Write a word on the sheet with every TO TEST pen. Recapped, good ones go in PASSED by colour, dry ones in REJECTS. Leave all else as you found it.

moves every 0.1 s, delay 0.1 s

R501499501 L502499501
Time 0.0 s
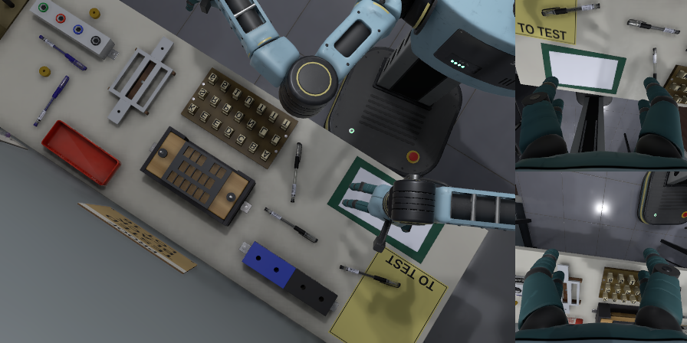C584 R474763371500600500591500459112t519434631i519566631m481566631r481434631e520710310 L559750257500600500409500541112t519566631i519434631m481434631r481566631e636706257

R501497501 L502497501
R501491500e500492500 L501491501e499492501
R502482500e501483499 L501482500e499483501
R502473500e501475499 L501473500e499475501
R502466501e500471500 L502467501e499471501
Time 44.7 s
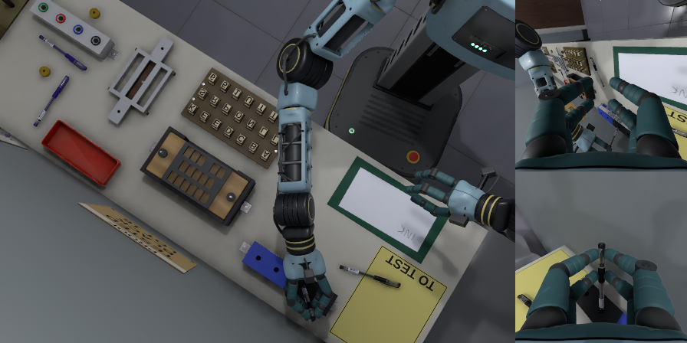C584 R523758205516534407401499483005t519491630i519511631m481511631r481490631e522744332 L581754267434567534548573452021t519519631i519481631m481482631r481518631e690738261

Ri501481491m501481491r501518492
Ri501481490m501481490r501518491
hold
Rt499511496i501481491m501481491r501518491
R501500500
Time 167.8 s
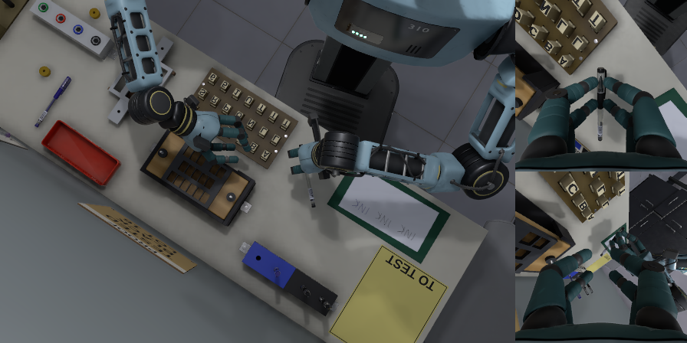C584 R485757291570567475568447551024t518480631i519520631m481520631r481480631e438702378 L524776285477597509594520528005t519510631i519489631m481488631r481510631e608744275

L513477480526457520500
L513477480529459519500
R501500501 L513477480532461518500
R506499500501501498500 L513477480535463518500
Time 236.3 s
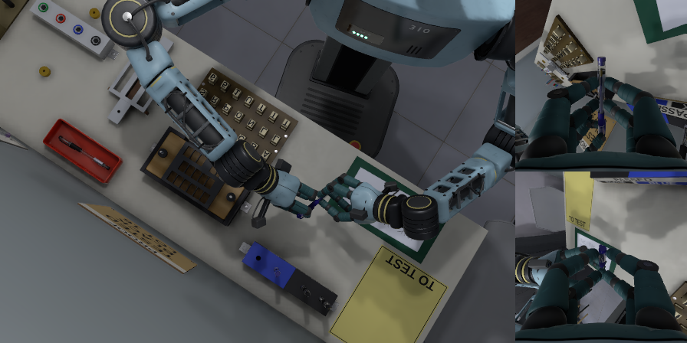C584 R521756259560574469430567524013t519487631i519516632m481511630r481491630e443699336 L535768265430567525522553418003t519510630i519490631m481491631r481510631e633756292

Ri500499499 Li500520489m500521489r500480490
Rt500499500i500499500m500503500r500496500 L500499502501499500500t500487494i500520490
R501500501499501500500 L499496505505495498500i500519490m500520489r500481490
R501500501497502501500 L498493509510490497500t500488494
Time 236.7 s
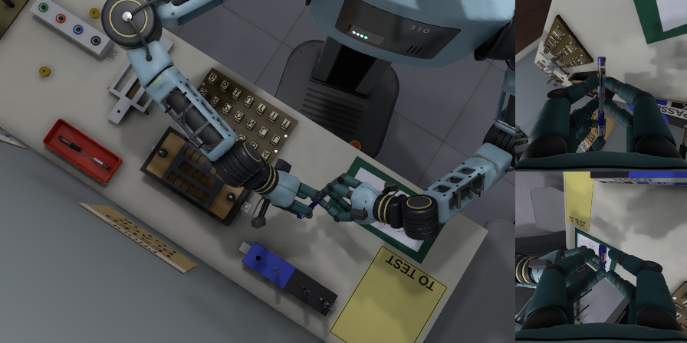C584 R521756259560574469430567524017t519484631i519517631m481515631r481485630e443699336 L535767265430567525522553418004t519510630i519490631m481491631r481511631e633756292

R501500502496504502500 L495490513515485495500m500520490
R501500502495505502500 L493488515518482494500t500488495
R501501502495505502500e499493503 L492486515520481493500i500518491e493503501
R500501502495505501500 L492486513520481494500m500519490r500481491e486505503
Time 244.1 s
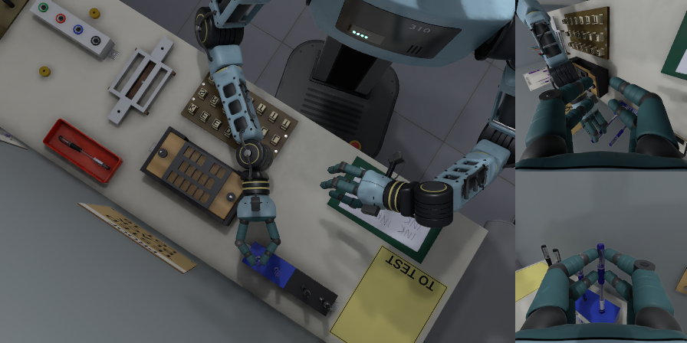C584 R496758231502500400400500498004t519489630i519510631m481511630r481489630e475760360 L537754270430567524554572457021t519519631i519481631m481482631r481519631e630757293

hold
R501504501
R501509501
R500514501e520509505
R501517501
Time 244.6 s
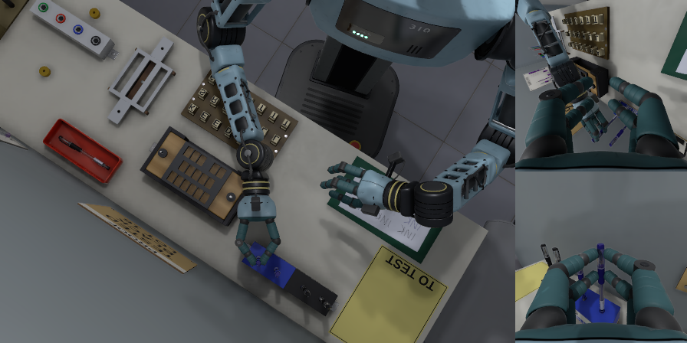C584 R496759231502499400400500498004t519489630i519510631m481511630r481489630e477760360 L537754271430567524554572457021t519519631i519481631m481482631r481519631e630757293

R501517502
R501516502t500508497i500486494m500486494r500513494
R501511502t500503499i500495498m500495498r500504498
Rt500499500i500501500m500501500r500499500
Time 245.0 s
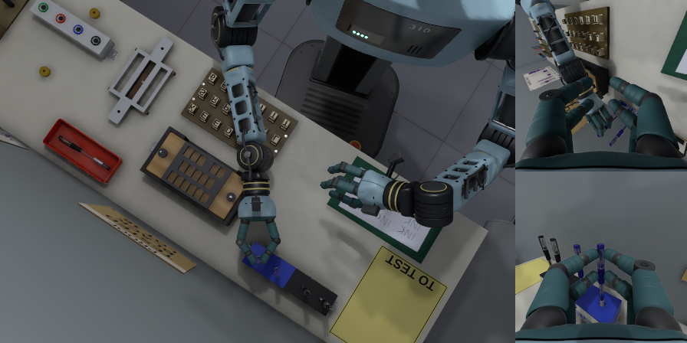C584 R496765231502499400400500498005t519489630i519510631m481511630r481489630e485764362 L537754271430567524554572457021t519519631i519481631m481482631r481519631e630757293

Rt500497500i500503500m500503500r500497500
Rt500495500i500505500m500505500r500495500
Rt500494500i500507499m500506500r500493500
Rr500496500
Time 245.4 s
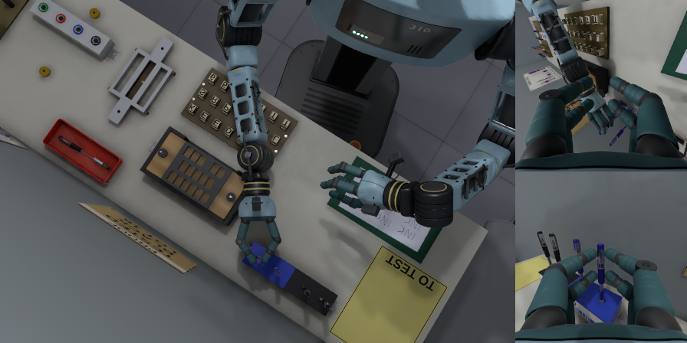C584 R496766231502499400400500498013t519485631i519514631m481515631r481485630e486764362 L537754271430567524554572457021t519519631i519481631m481482631r481519631e630757293

Ri500503500r500498501
Rm500501500
hold
Rr500499500
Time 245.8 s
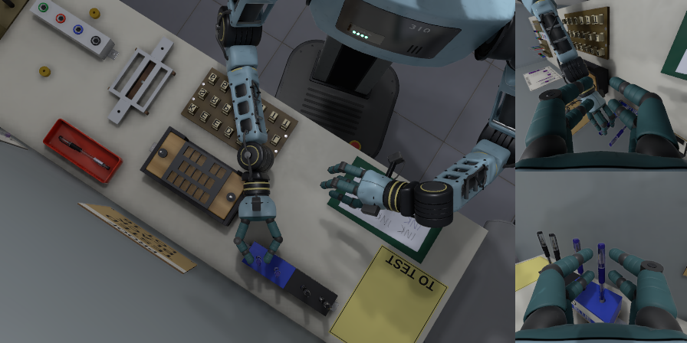C584 R496766231502500400400500498020t519482631i519518631m481519631r481482631e486764362 L537754271430567524554572457021t519519631i519481631m481482631r481519631e630757293

hold
hold
hold
hold
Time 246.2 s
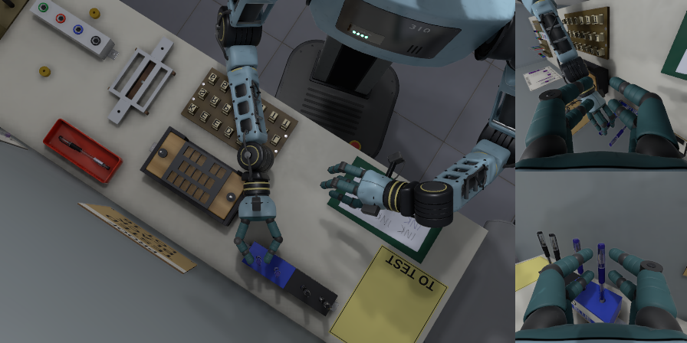C584 R496766231502500400400500498020t519482631i519518631m481519631r481481631e486764362 L537754271430567524554572457021t519519631i519481631m481482631r481519631e630757293

hold
hold
hold
hold
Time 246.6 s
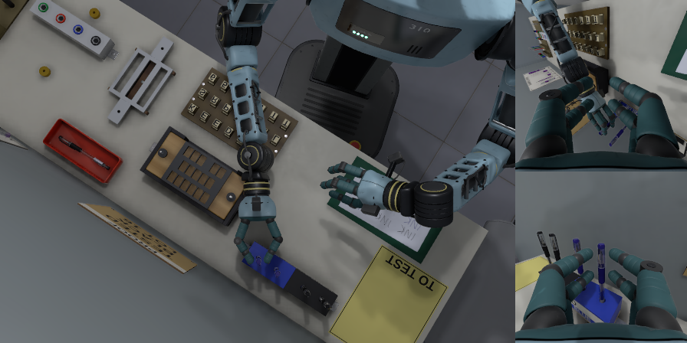C584 R496766231502500400400500498020t519482631i519518631m481519631r481481631e486764362 L537754271430567524554572457021t519519631i519481631m481482631r481519631e630757293

hold
hold
hold
hold
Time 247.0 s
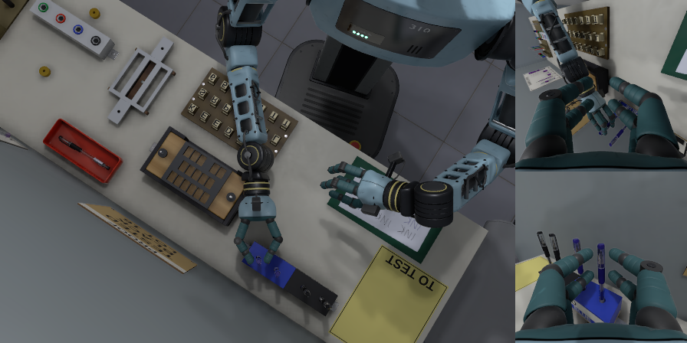C584 R496766231502500400400500498020t519482631i519518631m481519631r481481631e486764362 L537754271430567524554572457021t519519631i519481631m481482631r481519631e630757293

R500499509
R499499518e504502517
R498498528e505502527
R497495534
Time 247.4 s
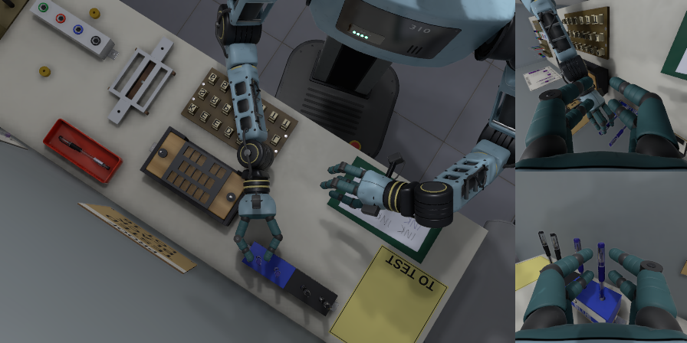C584 R496766233502500400400500498020t519482631i519518631m481519631r481481631e486764364 L537754270430567524554572457021t519519631i519481631m481482631r481519631e630757293

R493485537
R488475539
R484464541
R482459540
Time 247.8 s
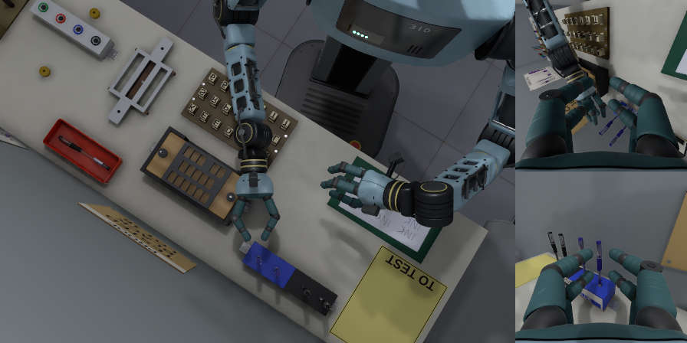C584 R494763245502500400400500498020t519482631i519518631m481519631r481481631e483763376 L537754271430567525554572457021t519519631i519481631m481482631r481519631e630757293

R485463534
R490471525
R495482515e493491513
hold
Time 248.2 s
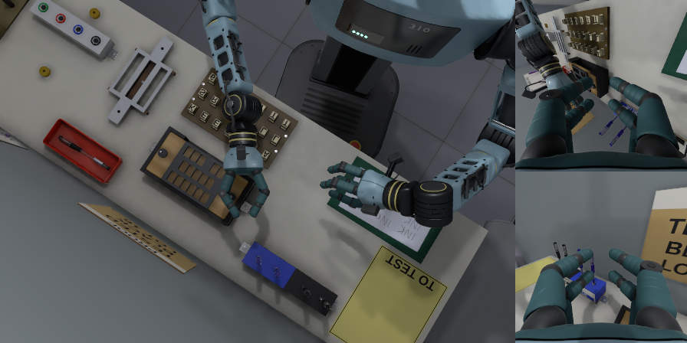C584 R489751257502500400400501498020t519482631i519518631m481519631r481481631e473755386 L537754271430567524554572457021t519519631i519481631m481482631r481519631e630757293

hold
hold
R500499501
hold
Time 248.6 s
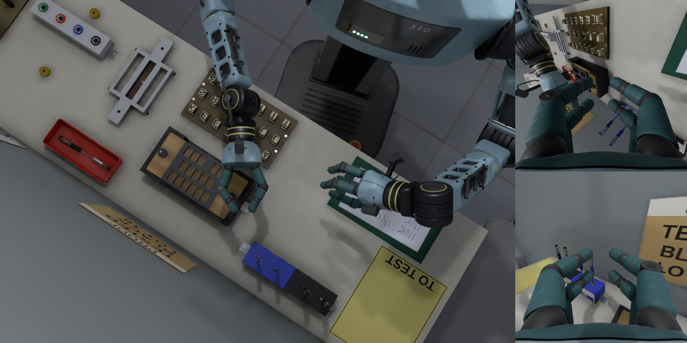C584 R488749258502500400400500498020t519482631i519518631m481519631r481481631e472754388 L537754271430567524554572457021t519519631i519481631m481482631r481519631e630757293

hold
hold
hold
hold
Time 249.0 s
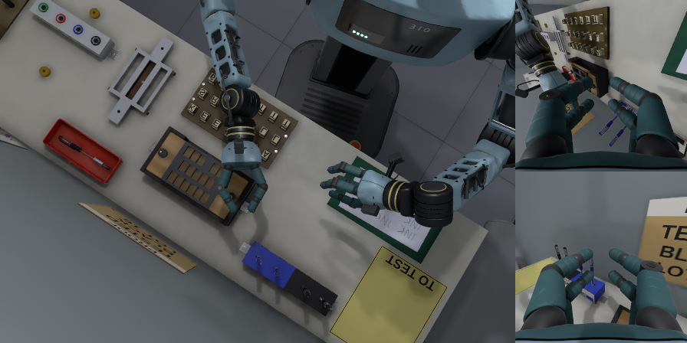C584 R488749258502500400400500498020t519482631i519518631m481519631r481481631e473754388 L537754271430567524554572457021t519519631i519481631m481482631r481519631e630757293

hold
hold
hold
hold
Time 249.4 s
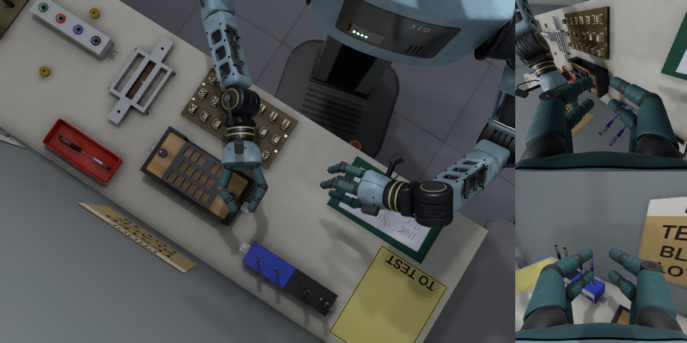C584 R488749258502500400400500498020t519482631i519518631m481519631r481481631e473754388 L537754271430567524554572457021t519519631i519481631m481482631r481519631e630757293

done
